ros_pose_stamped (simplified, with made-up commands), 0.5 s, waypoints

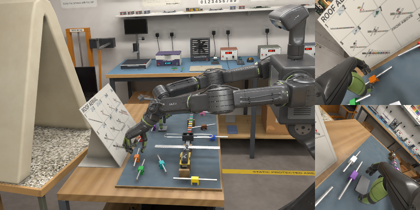R 624 -172 47, 0 0 -100, 4 -100 0, 69, tips 15 5 125, 24 89 126, 6 89 125, -10 40 66, -21 39 59. L 688 174 63, 0 -1 -100, -100 -6 0, 32, tips 15 -23 124, 24 -70 125, 6 -70 125, -10 -41 66, -21 -39 59. Base. Camera 378 1431 683, 15 -94 -31, -99 -14 -5
right_pose: {position: {x: 0.6242, y: -0.1724, z: 0.0468}, orientation: {x: -1.000, y: -0.018, z: 0.002, w: 0.001}}
right_gripper: {position: 0.0692}
right_thumb: {thumb_x: 0.0149, thumb_y: 0.0046, thumb_z: 0.1247}
right_index: {index_x: 0.0237, index_y: 0.0888, index_z: 0.1255}
right_middle: {middle_x: 0.0060, middle_y: 0.0888, middle_z: 0.1254}
right_ring: {ring_x: -0.0100, ring_y: 0.0405, ring_z: 0.0659}
right_little: {little_x: -0.0214, little_y: 0.0393, little_z: 0.0594}
left_pose: {position: {x: 0.6876, y: 0.1740, z: 0.0632}, orientation: {x: 0.726, y: -0.687, z: 0.004, w: 0.000}}
left_gripper: {position: 0.0321}
left_thumb: {thumb_x: 0.0148, thumb_y: -0.0230, thumb_z: 0.1241}
left_index: {index_x: 0.0237, index_y: -0.0702, index_z: 0.1255}
left_middle: {middle_x: 0.0059, middle_y: -0.0701, middle_z: 0.1252}
left_ring: {ring_x: -0.0100, ring_y: -0.0407, ring_z: 0.0660}
left_little: {little_x: -0.0213, little_y: -0.0395, little_z: 0.0594}
base: {forward: 0.0000, left: 0.0000, turn_left: 0.000}

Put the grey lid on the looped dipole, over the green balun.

right_pose: {position: {x: 0.6209, y: -0.1711, z: 0.0246}, orientation: {x: -1.000, y: -0.018, z: 0.002, w: 0.001}}
right_gripper: {position: 0.0689}
right_thumb: {thumb_x: 0.0151, thumb_y: 0.0046, thumb_z: 0.1248}
right_index: {index_x: 0.0237, index_y: 0.0885, index_z: 0.1248}
right_middle: {middle_x: 0.0060, middle_y: 0.0894, middle_z: 0.1251}
right_ring: {ring_x: -0.0101, ring_y: 0.0404, ring_z: 0.0651}
right_little: {little_x: -0.0211, little_y: 0.0394, little_z: 0.0595}
left_pose: {position: {x: 0.6874, y: 0.1744, z: 0.0630}, orientation: {x: 0.726, y: -0.687, z: 0.003, w: 0.000}}
left_thumb: {thumb_x: 0.0149, thumb_y: -0.0228, thumb_z: 0.1242}
left_ring: {ring_x: -0.0101, ring_y: -0.0408, ring_z: 0.0652}
left_little: {little_x: -0.0210, little_y: -0.0395, little_z: 0.0594}
